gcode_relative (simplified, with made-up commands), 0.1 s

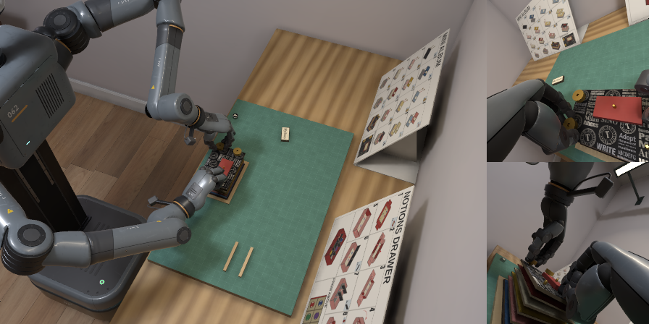R 570 111 91, 27 76 -59, 20 55 81, 0, tips 23 44 80, 23 37 118, 6 44 75, -13 41 66. L 530 212 95, 0 1 -100, -72 -70 -1, 16, tips 17 -31 123, 25 -64 125, 6 -64 124, -13 -40 59. Base. Camera 920 -566 1205, -22 55 -81, 93 38 0

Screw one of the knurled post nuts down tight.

T1 G91 G1 X0.0 Y0.0 Z0.0 A0.0 B0.0 C0.0 S0.5
T2 G91 G1 X-0.9 Y0.6 Z-0.4 A0.1 B0.3 C-11.9 S1.0
T2 M100 (index) -0.5 1.0 0.1
